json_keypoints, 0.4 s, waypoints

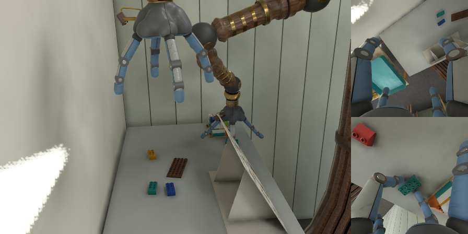R 284 -503 28, -1 0 -100, -38 -92 0, 48, tips 0 -34 179, 145 0 158, 0 34 178, -143 0 160. L 773 152 551, 0 0 -100, 0 -100 0, 195, tips 0 110 179, 110 0 179, 0 -110 179, -110 0 179. Camera 964 912 769, -25 -90 -37, -96 28 -5
{"right": {"points": [285.2, -503.2, 148.1, 297.3, -471.7, 28.1, 271.5, -534.4, 28.2], "thumb": [0.0, -33.8, 178.6], "index": [145.5, 0.0, 158.1], "middle": [0.3, 33.6, 178.4], "ring": [-143.1, 0.0, 160.2]}, "left": {"points": [773.5, 151.8, 670.9, 773.2, 44.2, 550.9, 773.1, 259.6, 551.0], "thumb": [0.0, 109.7, 178.8], "index": [109.8, 0.0, 178.8], "middle": [0.0, -109.7, 178.9], "ring": [-109.8, 0.0, 178.8]}}

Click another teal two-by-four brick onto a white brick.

{"right": {"points": [286.1, -503.0, 145.7, 297.4, -473.7, 25.7, 273.4, -532.1, 25.7], "thumb": [0.0, -30.8, 178.6], "index": [145.8, 0.0, 157.9], "middle": [0.3, 30.6, 178.4], "ring": [-146.7, 0.0, 156.7]}, "left": {"points": [773.5, 151.8, 670.9, 773.2, 44.4, 550.7, 773.2, 259.8, 551.1]}}
